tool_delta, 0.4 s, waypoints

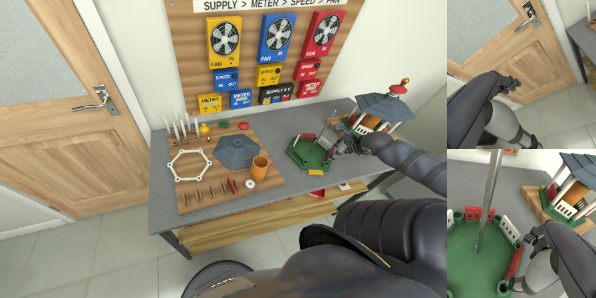R 463 541 448, -16 98 14, 57 -2 82, 37, tips 15 10 124, 15 80 125, 6 43 69, -10 41 61, -21 40 56. L -462 290 120, 0 100 0, 41 0 -91, 96, tips 15 12 123, 21 -106 124, 4 -106 125, -13 -107 122, -28 -104 102. Base. Camera 602, 0 76 65, 100 0 0

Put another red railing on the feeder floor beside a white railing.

R499500504500500500486t501503500i500497500m500500500r500500500l500500499 L500500500 B499500500
